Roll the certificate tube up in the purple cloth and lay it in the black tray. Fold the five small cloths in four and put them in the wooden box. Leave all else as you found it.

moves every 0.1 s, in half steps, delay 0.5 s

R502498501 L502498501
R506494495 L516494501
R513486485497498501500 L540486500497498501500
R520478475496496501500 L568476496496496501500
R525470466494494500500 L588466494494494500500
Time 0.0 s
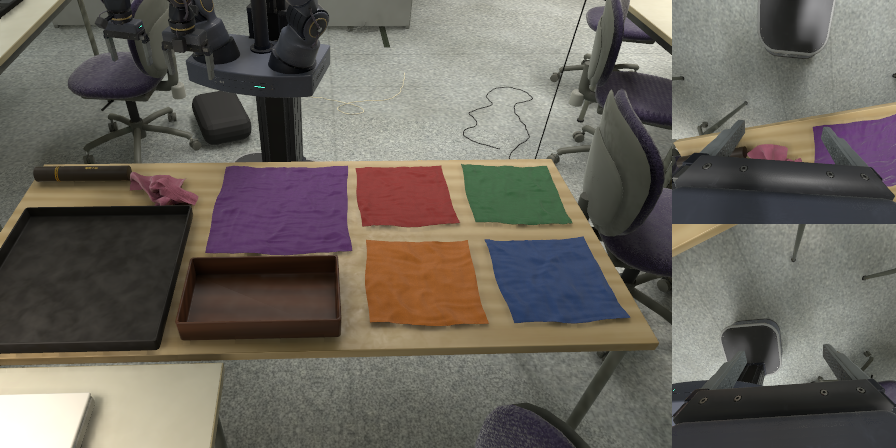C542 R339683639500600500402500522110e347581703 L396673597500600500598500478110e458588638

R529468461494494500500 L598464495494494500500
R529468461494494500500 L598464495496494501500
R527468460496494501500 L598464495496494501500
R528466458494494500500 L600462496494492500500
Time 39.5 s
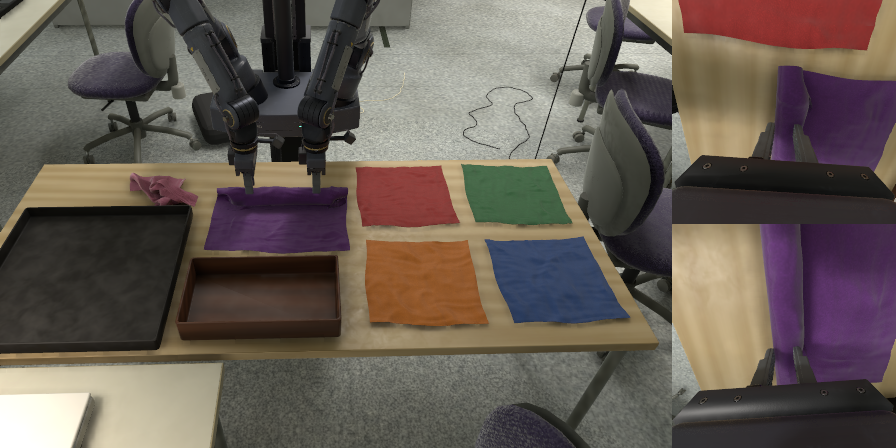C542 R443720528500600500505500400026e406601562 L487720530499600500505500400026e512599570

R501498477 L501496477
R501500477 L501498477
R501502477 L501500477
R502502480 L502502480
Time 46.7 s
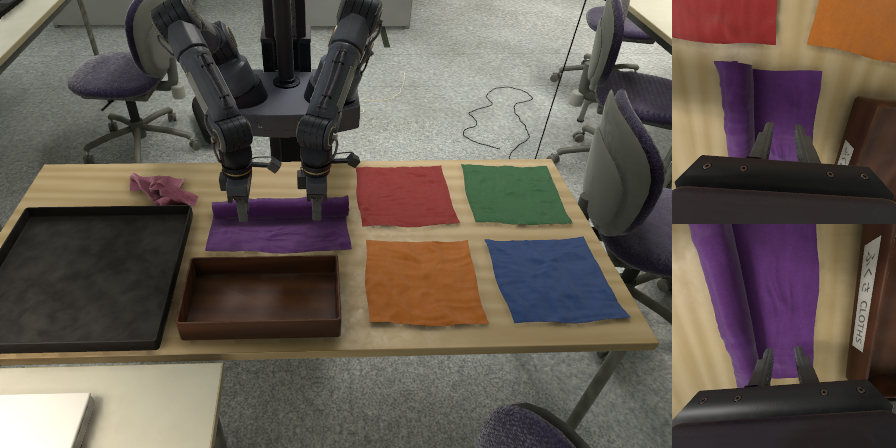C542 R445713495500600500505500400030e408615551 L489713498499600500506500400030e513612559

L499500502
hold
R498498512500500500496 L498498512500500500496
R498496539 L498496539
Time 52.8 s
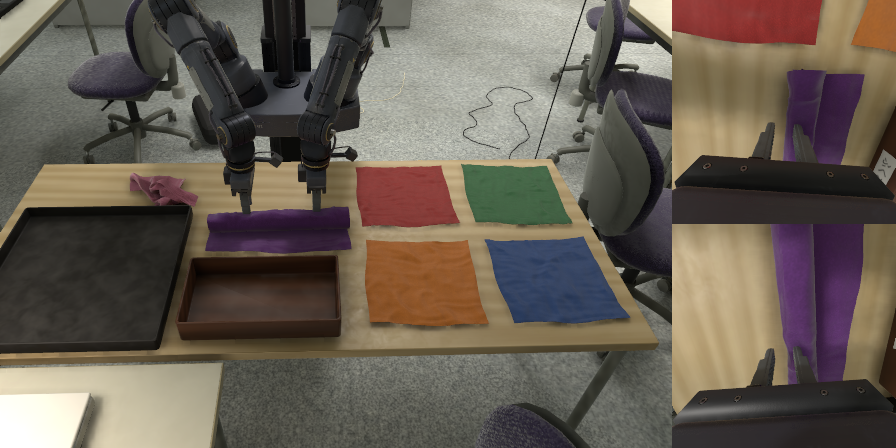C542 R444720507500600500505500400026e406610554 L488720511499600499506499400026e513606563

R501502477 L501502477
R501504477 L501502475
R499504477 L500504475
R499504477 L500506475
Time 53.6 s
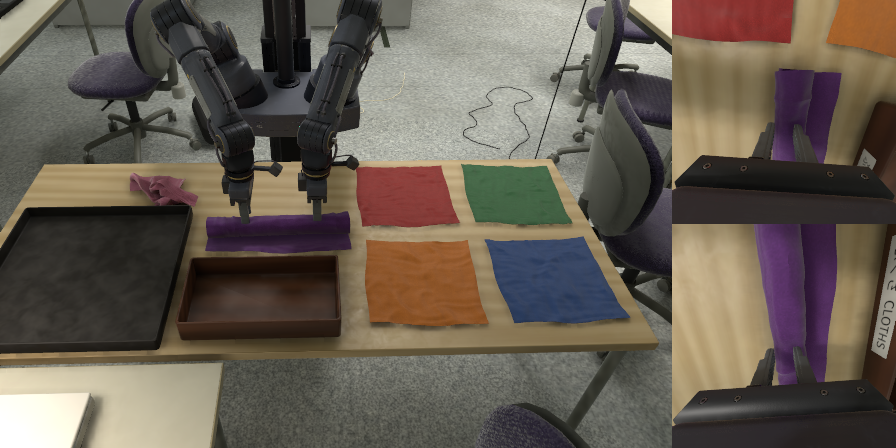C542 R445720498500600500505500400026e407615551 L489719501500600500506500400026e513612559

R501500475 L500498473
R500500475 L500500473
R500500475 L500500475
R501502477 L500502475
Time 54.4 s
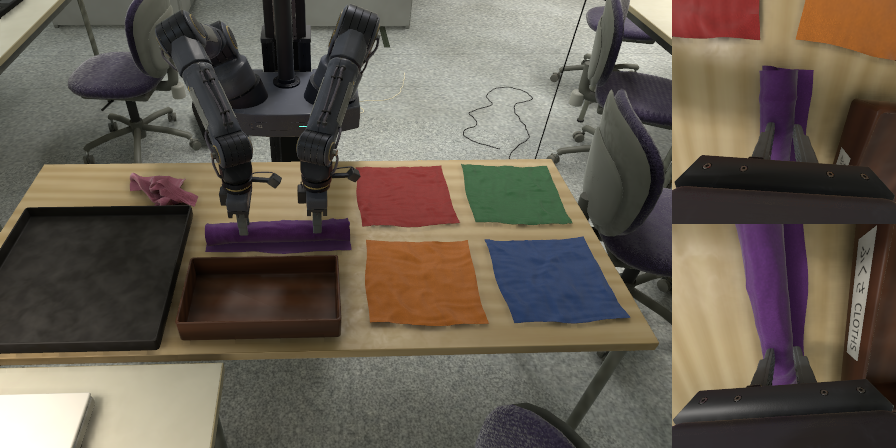C542 R445720487500600501505500400026e410622546 L490719490500600500506500400026e511619554

L499502497
hold
hold
L499490502
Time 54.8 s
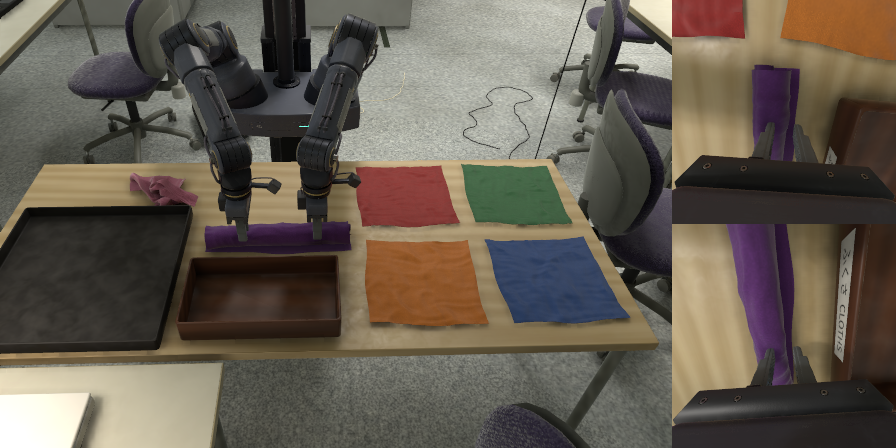C542 R445720482500600500505500400026e411627545 L490720485500600500506500400026e511624552

L500478506
L506474527
L515482551
L521494565
L519506565
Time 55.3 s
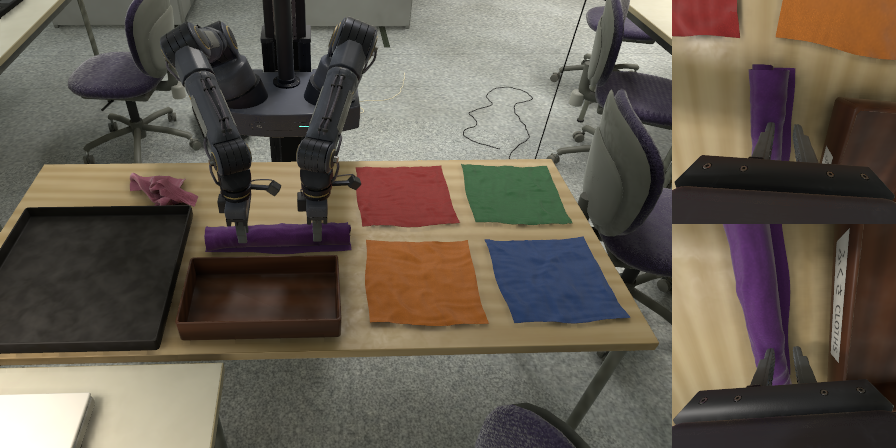C542 R445720481500600501505501400026e412628544 L490720484500600500506500400026e510625551

L512518542
L506524514
L501518503
R499500502 L500508500
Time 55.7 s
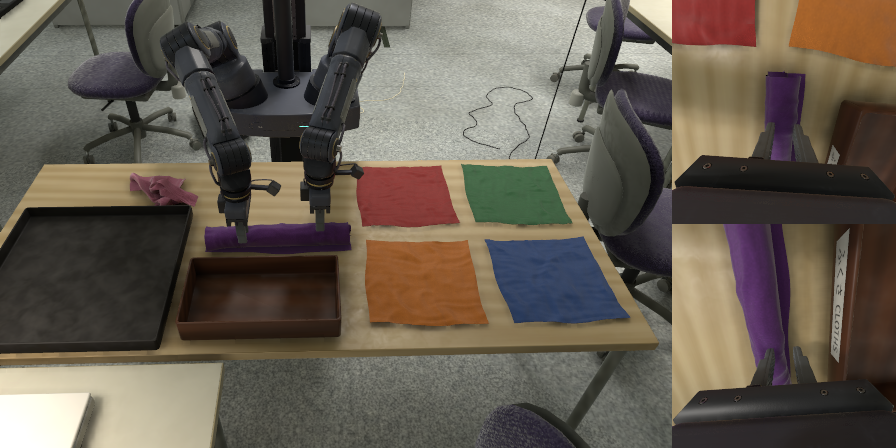C542 R445720481500600501505501400026e412628544 L492716490499600500506500400026e513619554

R499490502
R501480504
R513476525
R526482550
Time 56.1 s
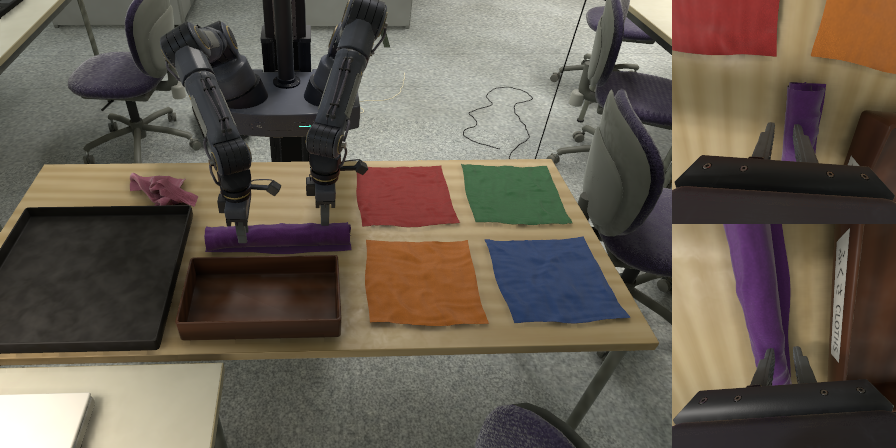C542 R445720481500600501505501400026e412628544 L494720497499600500506500400026e515614557

R532494565
R531506562
R519518540
R508524515
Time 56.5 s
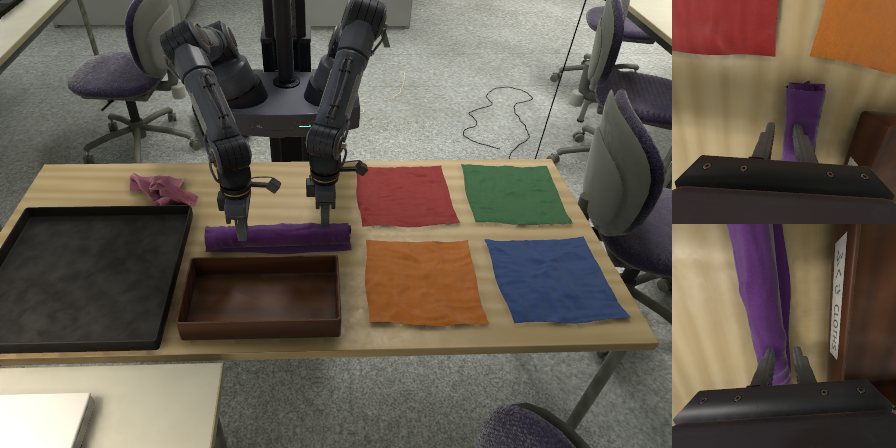C542 R445717481500600500505500400026e412627544 L494720497499600500506500400026e515614557

R499518502
R500508500 L499504502
R500504494 L500504494
R499502483 L501502484
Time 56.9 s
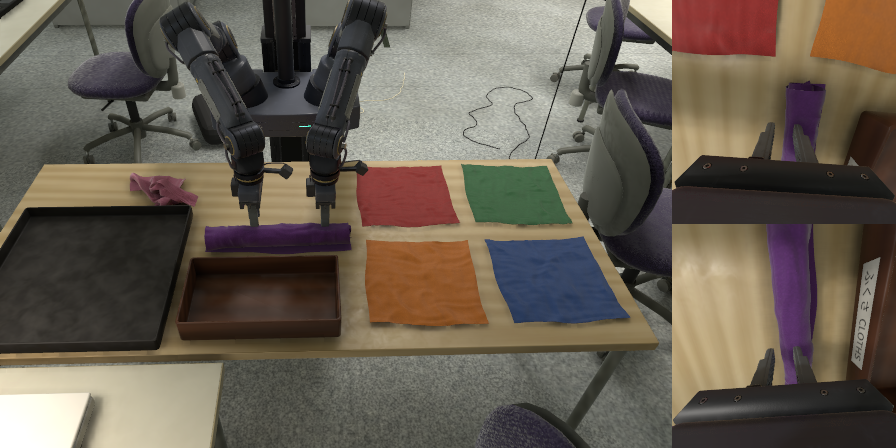C542 R452717494500600500505500400026e413619549 L494720497499600500506500400026e515614557

R501502477 L500502479
R501504477 L500502479
R500504479 L500502479
R498504479 L501502477
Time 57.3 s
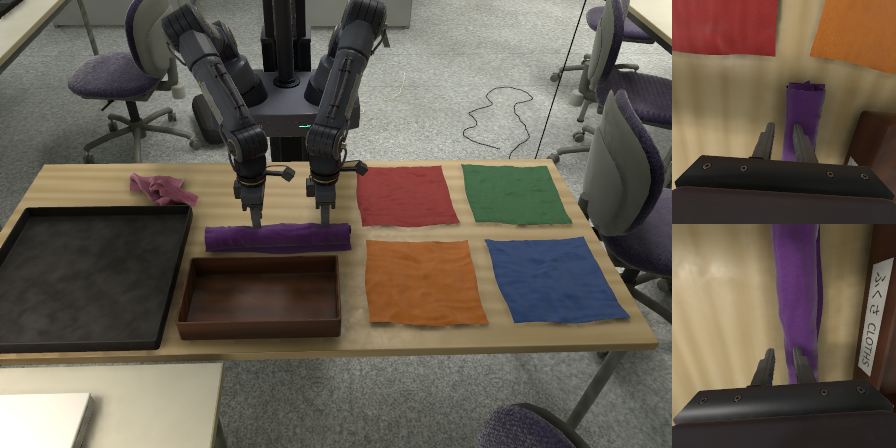C542 R452720494500600500505500400026e413619548 L494720497500600499506499400026e515614557

R499504477 L499502477
R499506477 L499504477
R498506479 L499504477
R500506481 L500506479
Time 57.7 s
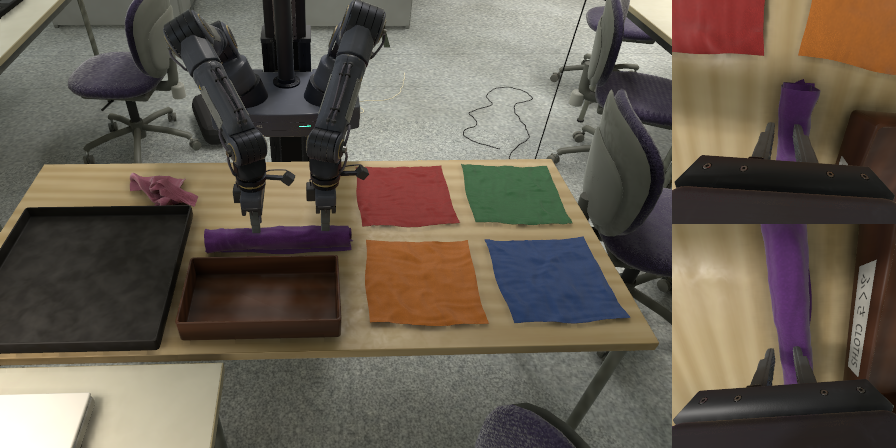C542 R452719489500600500505500400026e414622547 L495719492500600500506500400026e515617555

R500508479 L500506479
R498506479 L500506479
R498504479 L499502477
R499502477 L501502477
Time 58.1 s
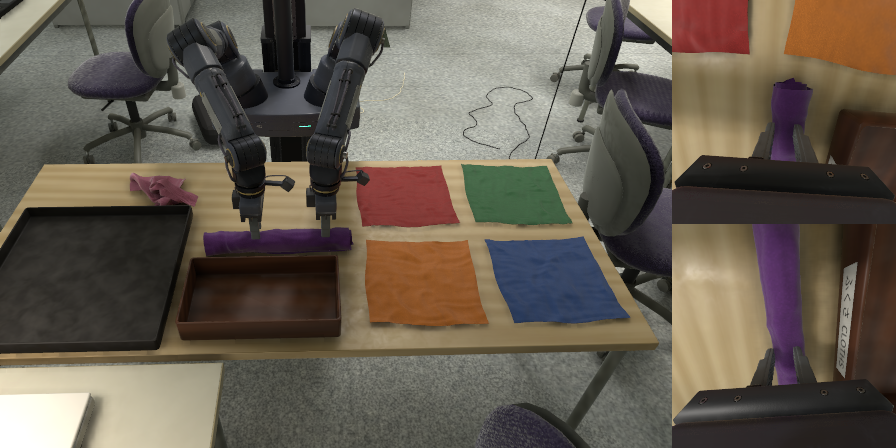C542 R453719484500600500505500400026e416626545 L495719487500600500506500400026e514621553

R500502475 L501502475
R499502477 L500502475
R499502477 L499504477
R500504481 L500504481
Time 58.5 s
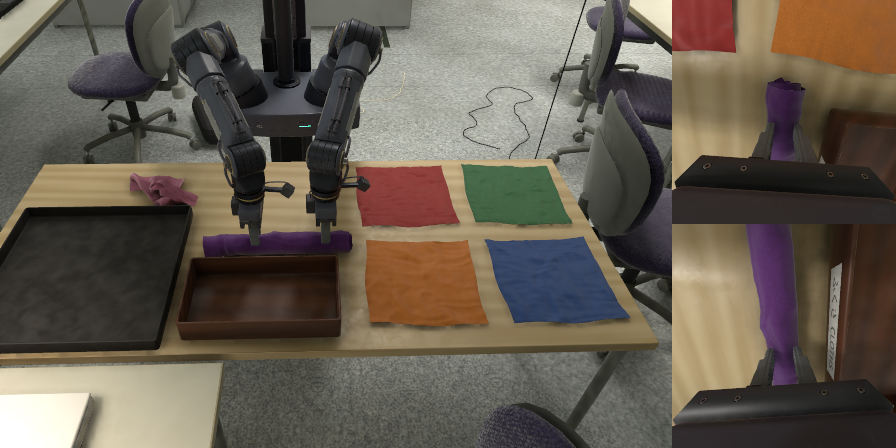C542 R453720480500600500505500400026e418631543 L495720483500600500506500400026e513626551

R499504489 L499504489
R499504497 L499502497
hold
hold
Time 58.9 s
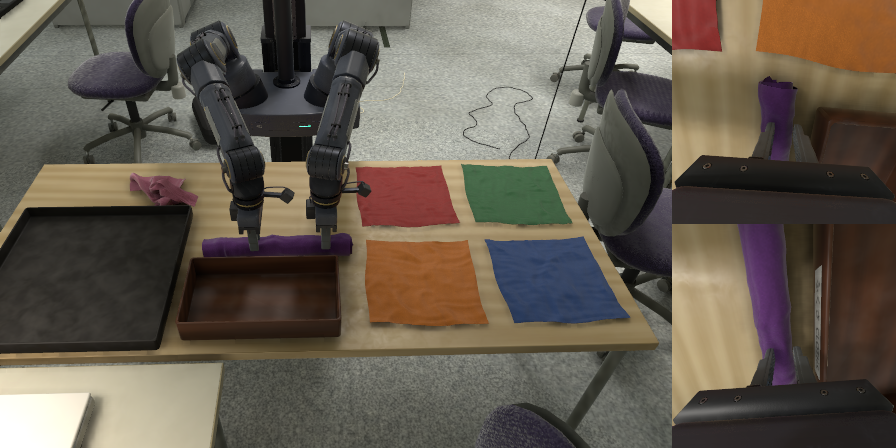C542 R453719474500600501505500400026e420637542 L495719476500600500506500400026e512632548

R501492504498500499508
R506480508494500500534
R522474515492500500500
R537476522490500499540
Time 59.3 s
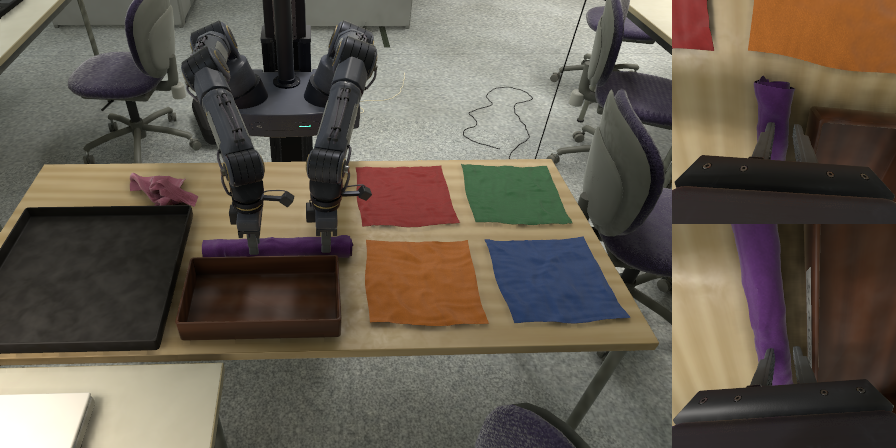C542 R453719471500600500505500400026e422641541 L496719474500600500506500400026e511635547

R544488520488500498540
R539498515489500501528
R522506509494500500500
R507512504
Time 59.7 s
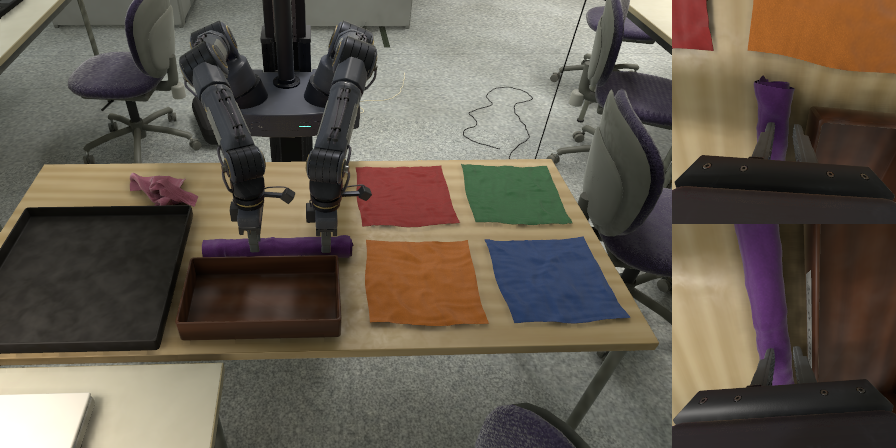C542 R454717472500600498505498400026e422638541 L496719474500600500506500400026e511635547

R499522502
R499532502
R499538502
R499540502
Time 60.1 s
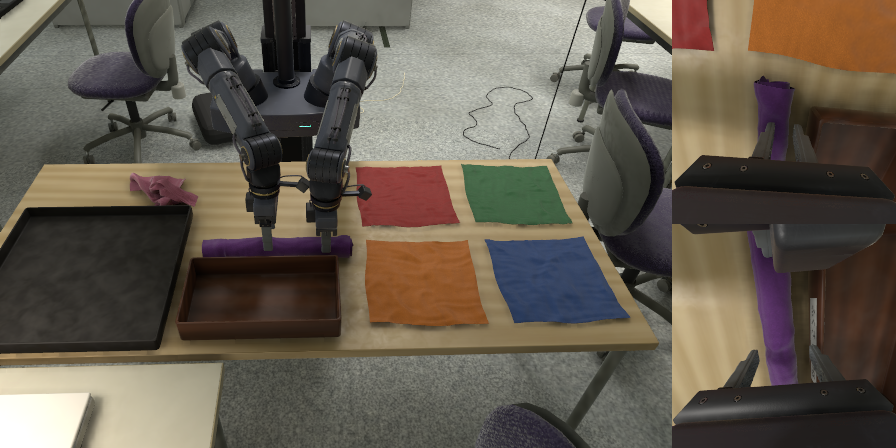C542 R463716476501600491505491401072e424631544 L496719474500600500506500400026e511635547

R499538502
R498530499
R498518499
hold
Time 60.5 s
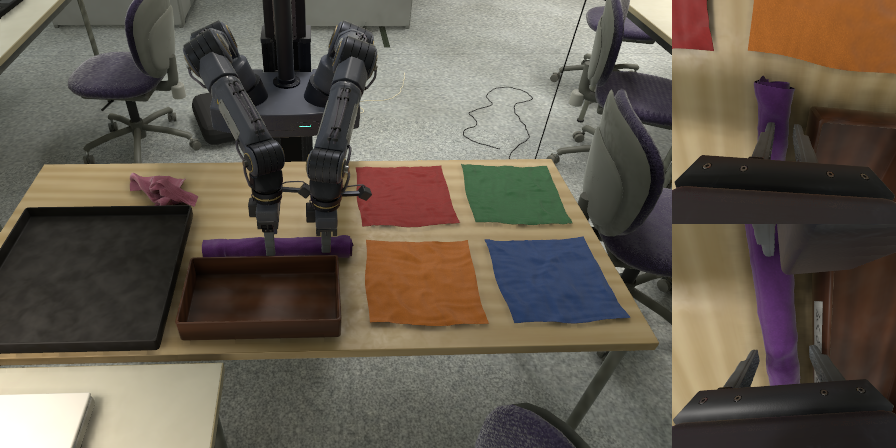C542 R463721476501600490505490401072e424632544 L496719474500600500506500400026e511635547

hold
hold
R501498503500500500494
hold
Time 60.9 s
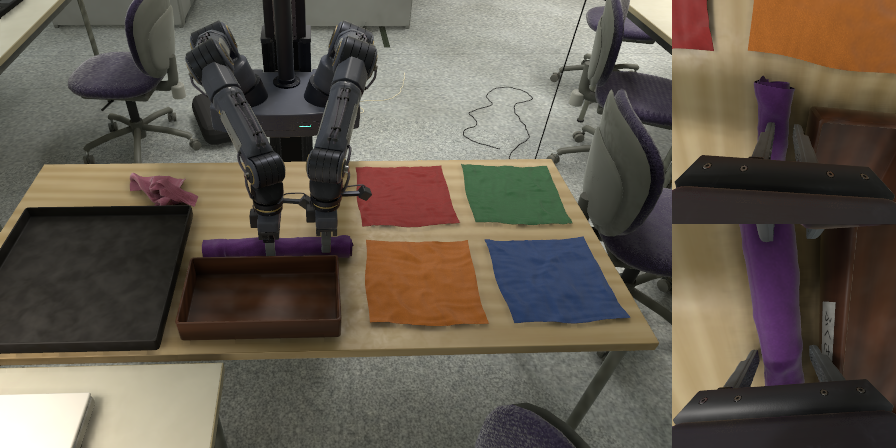C542 R463728475501600490505490401072e425637542 L496719474500600500506500400026e511635547

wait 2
R499498502500500500494
hold
R499498502500500500494
hold
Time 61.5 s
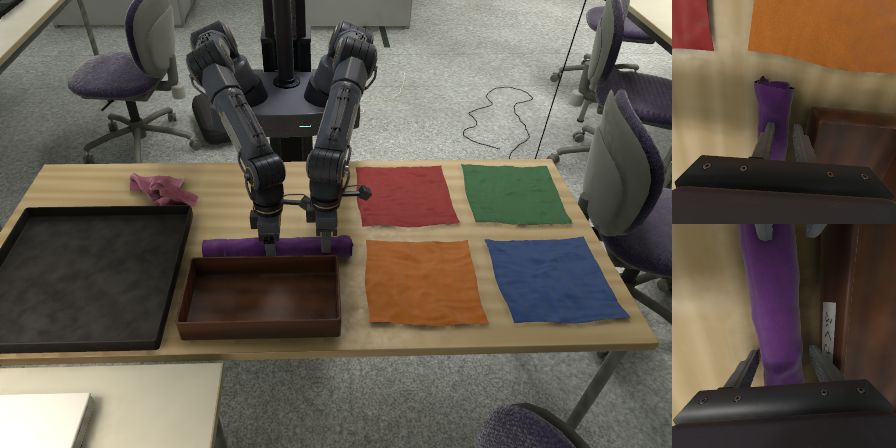C542 R463729475501600490505490401070e425638542 L496719474500600500506500400026e511635547

R499500502500500500494
hold
R499498502500500500494
hold
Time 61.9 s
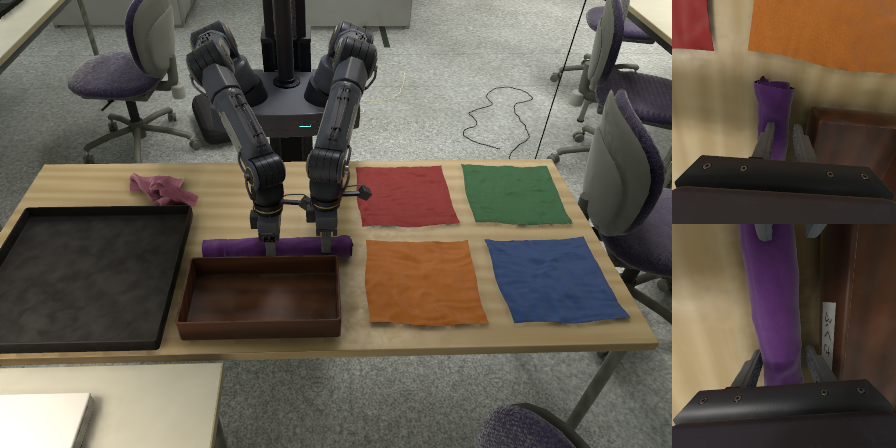C542 R463729475501600490505490401054e425638542 L496719474500600500506500400026e511635547

hold
hold
R499498502498500499494
hold
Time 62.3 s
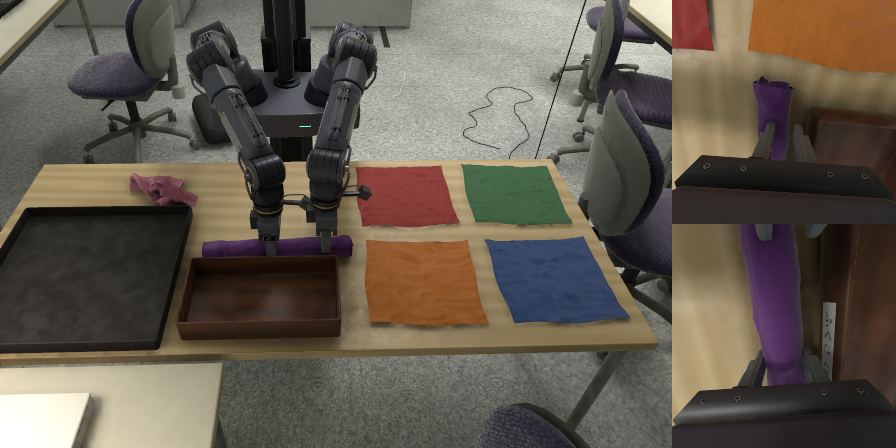C542 R463729475501600491505491401047e425638542 L496719474500600500506500400026e511635547

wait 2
L497486501
L499468504500500500503
L508446507
L515436511
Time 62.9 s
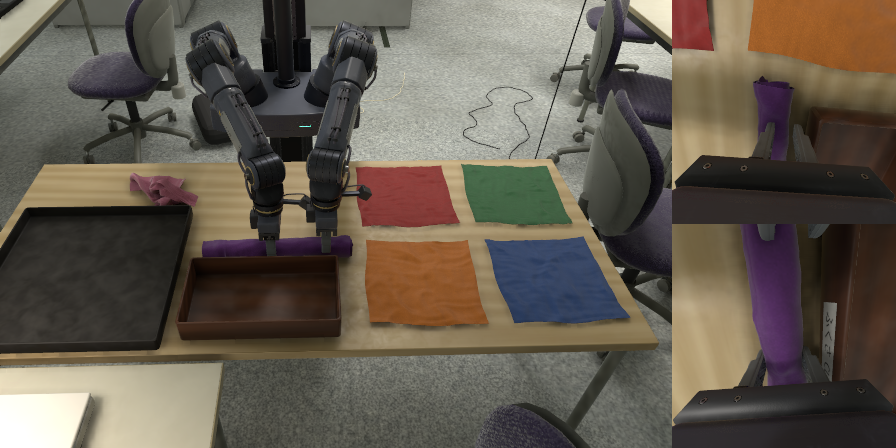C542 R463729475501600490506490401047e425637542 L496719474500600500506500400026e511635547

L513456511
hold
hold
hold
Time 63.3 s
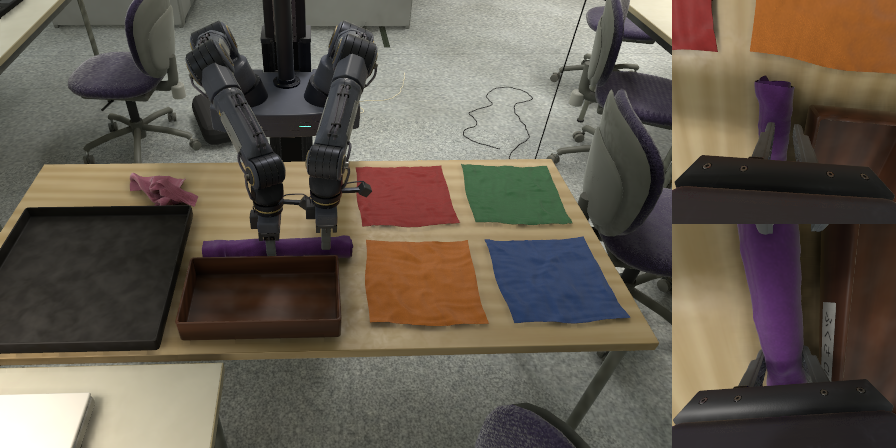C542 R463729475501600490505490401046e425637542 L496717474500600500506500400026e511634548

L499498502
hold
hold
hold
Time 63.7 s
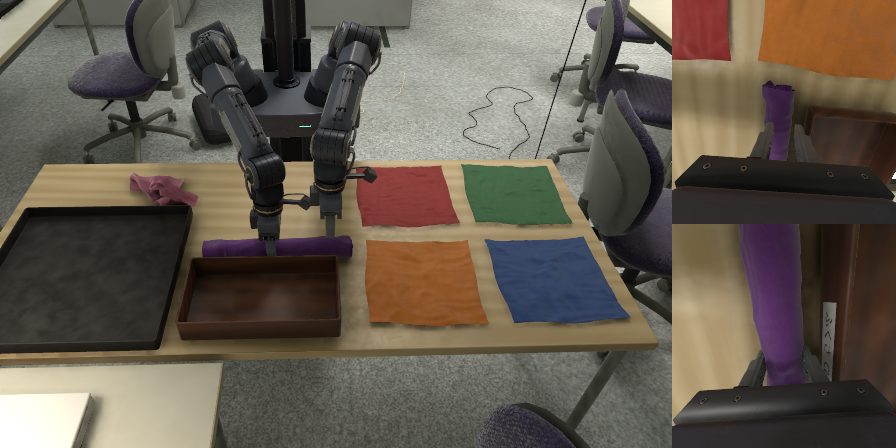C542 R463729475501599490505490401046e425637542 L498708475499600500506500400029e513628550

R499480504 L501490509
R498458508 L506482514
R490438512 L510472520
R479436512 L514468523500500500503
R462440513502500501500 L513466525
R449452515 L511466524500500500504
R436460516502500501500 L511466524
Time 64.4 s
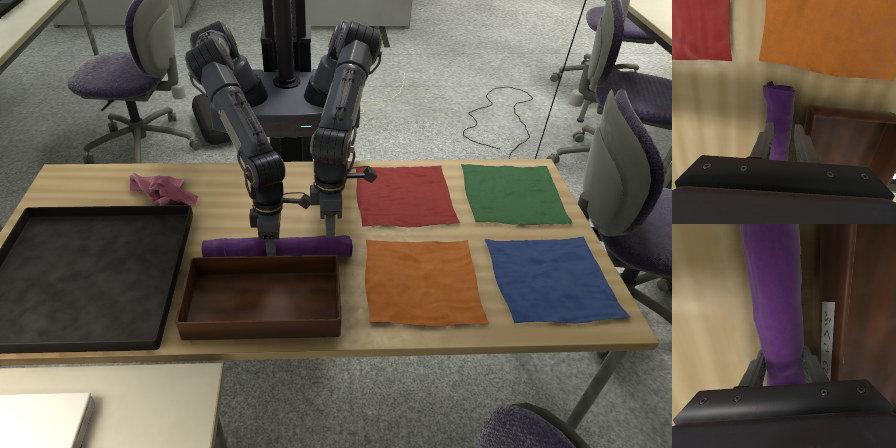C542 R463726475501599490505490401046e425636543 L498707476500600500506500400029e513627550

R429464518502500501500 L513466525500500500503
R426470516 L512468527
R424476514503500499500 L511468526
R422484513 L511468526
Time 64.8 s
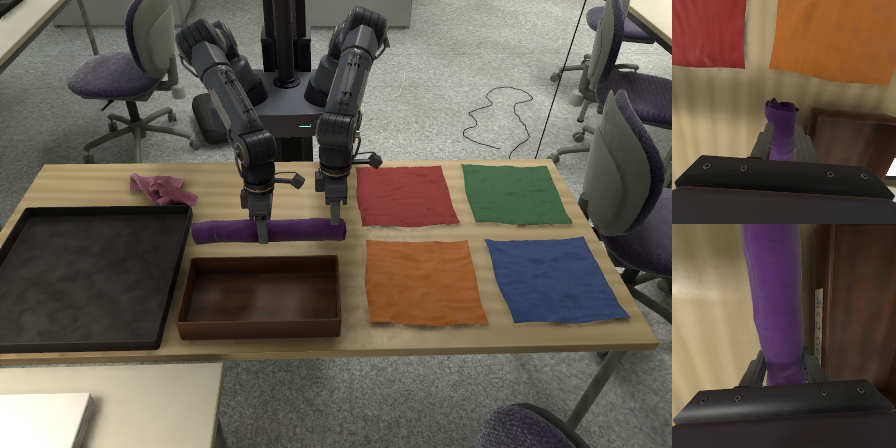C542 R459715477501600490505490401046e420626545 L501702480499600500506500400029e516620554

R423490511502500501500 L508472528
R421496511 L507476532500500500503
R417498510502500501500 L504478535
R419498510 L501480536
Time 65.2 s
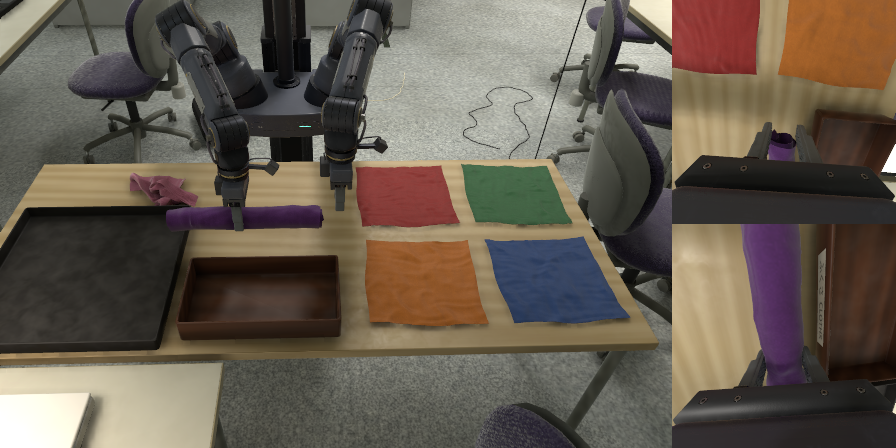C542 R443707481501600491505491401046e410618549 L504694486499600500506500400034e519613559

R419498510 L499482537
R419498510 L498484539
R419496510502500501500 L496484541
R421498511 L496486541
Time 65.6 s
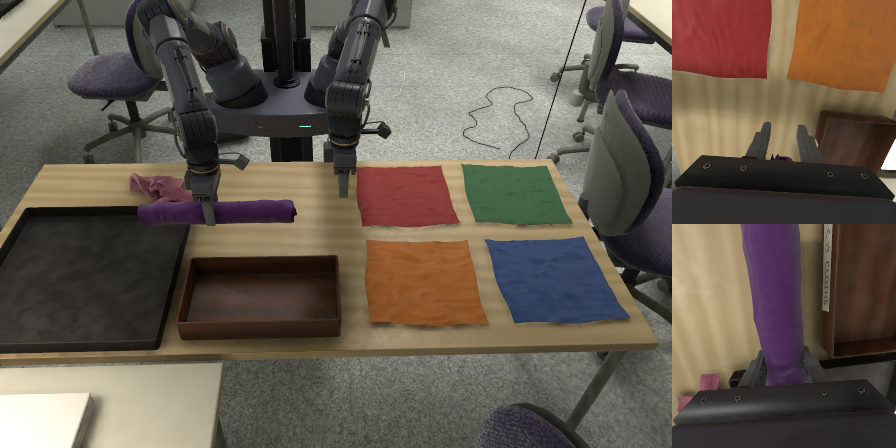C542 R428706482501600493505492400046e400613552 L505690490499600500506500400036e521606564

R420498508 L498488541
R417498510 L497488543
R417496510 L495486542
R422496509 L496486541
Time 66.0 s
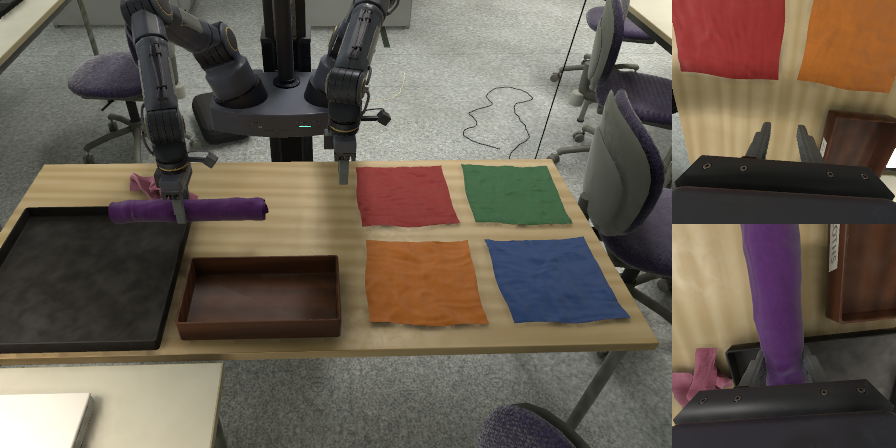C542 R409706484501600493505493400046e390612555 L505686499499600500506500400037e523600570

R422498509502500501500 L498486541
R421500511 L498488541
R421500511 L496488541
R420504508 L495486542
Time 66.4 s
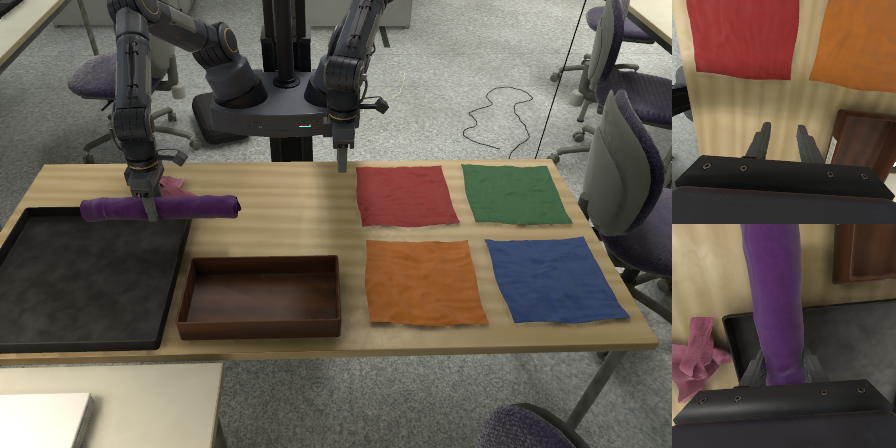C542 R392706486501600494505494400046e382612558 L504683507500600500506500400037e525595576

R422508507 L497486543
R427518506 L498488541
R431526506 L498488541
R440536504 L498488541
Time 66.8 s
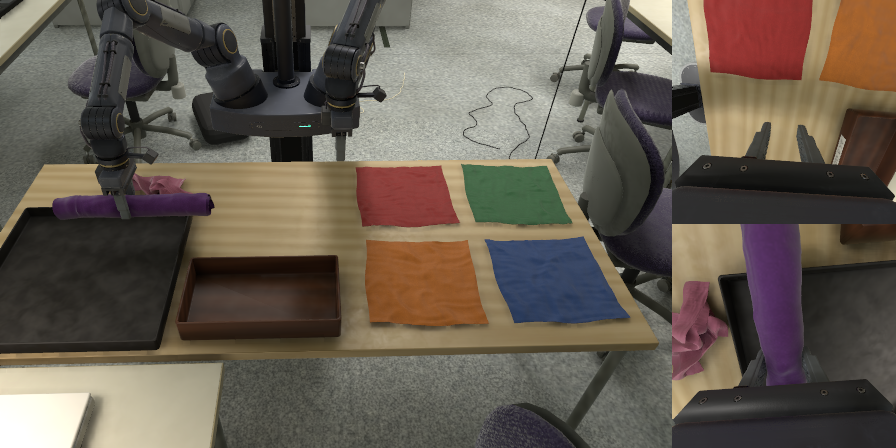C542 R375706488501600495505495400046e375613561 L503681516500600500506500400037e526590583

R452542506 L498488541
R473542506 L498490533
R491532503 L499492523
R501518503 L500496513
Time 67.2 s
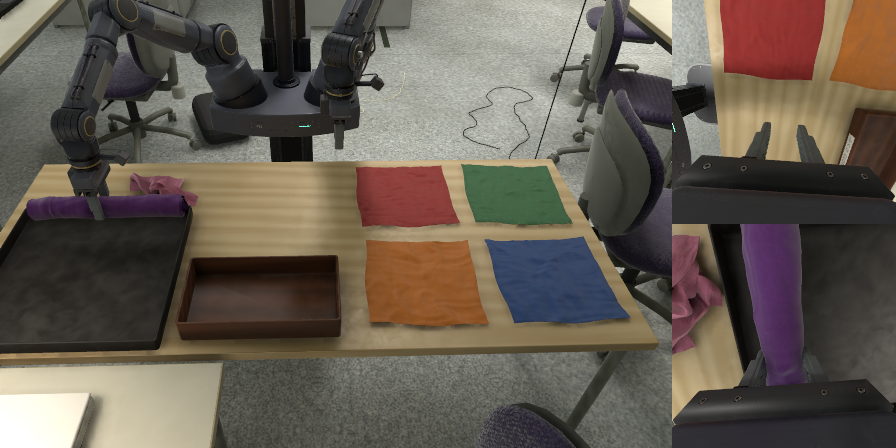C542 R359709489501600495505495400046e368617562 L502678524500600500506500400037e527587590

hold
hold
hold
hold
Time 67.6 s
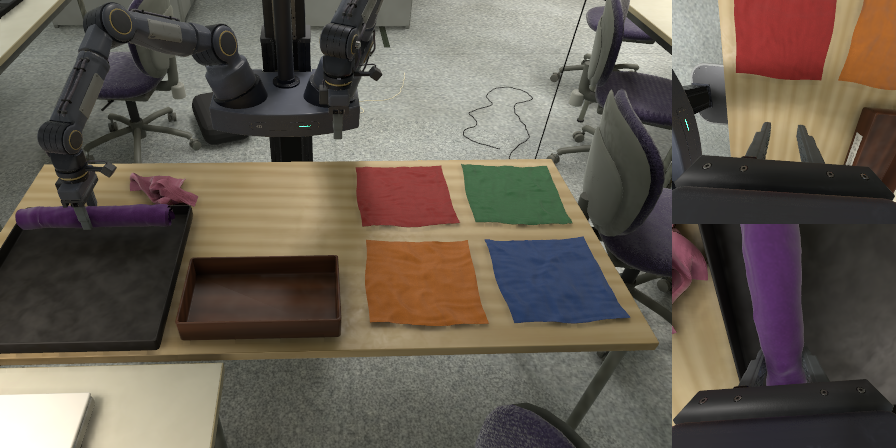C542 R350717489501600495505495400046e363623561 L501676531500600500506500400037e529584596

hold
L503498503
R504496501
hold
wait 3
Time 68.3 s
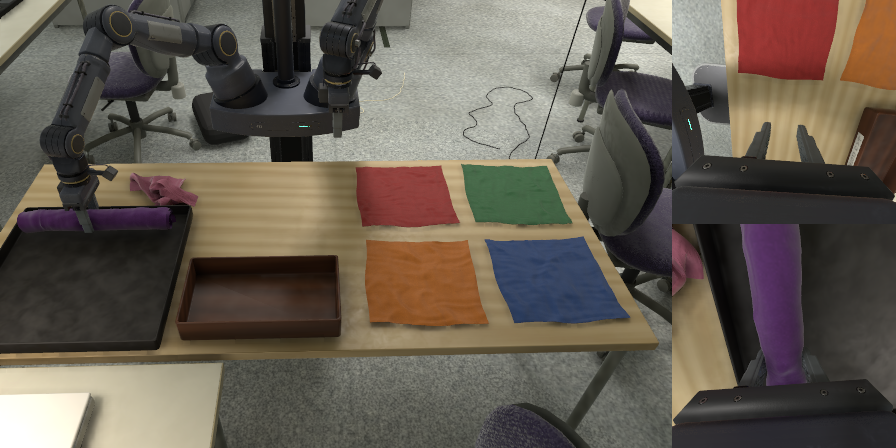C542 R350720489501600495505495400046e363624561 L501676532500600500506500400037e529584597

R501512504
R501526504498500499500
R500528506496500501500
R500522506494500500500
R501514509494500500500
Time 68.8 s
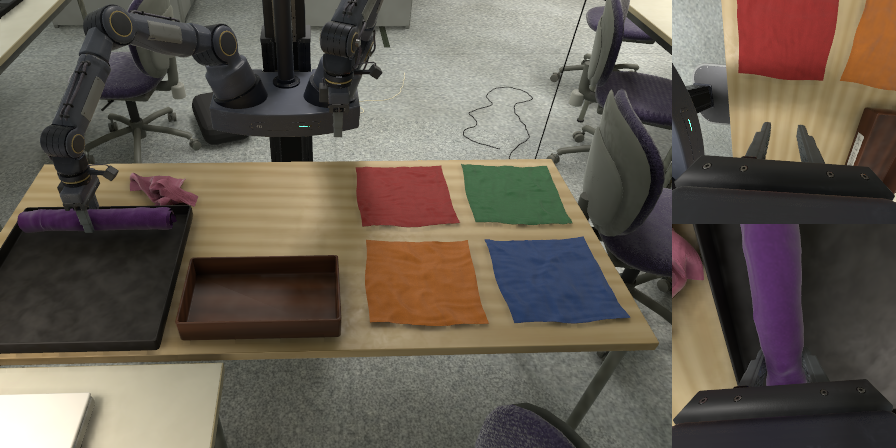C542 R351720489501600495505495400046e363624561 L501676532500600500506500400037e529584598

R501510509
R502506507496500499500
R501506504498500499500
hold
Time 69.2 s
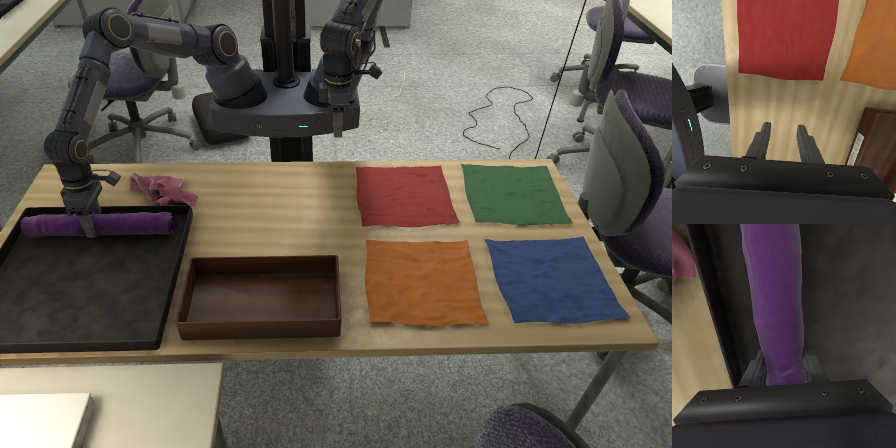C542 R350725490501600493505493400046e363626560 L501676532500600500506500400037e529584598

R501500503
hold
hold
R501500503500500500510
